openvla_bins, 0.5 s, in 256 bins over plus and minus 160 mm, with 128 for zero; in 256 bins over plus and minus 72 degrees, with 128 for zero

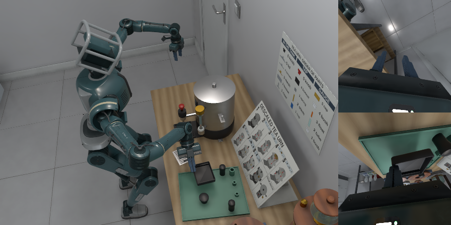R 116 275 1589, 21 96 19, 97 -23 5, 2. L 60 -371 2167, 12 69 72, 52 -66 54, 44. Base. Camera 1432, -11 -69 -71

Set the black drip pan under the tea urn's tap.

58 79 195 128 129 129 0 128 128 128 128 128 128 103 128 128 128
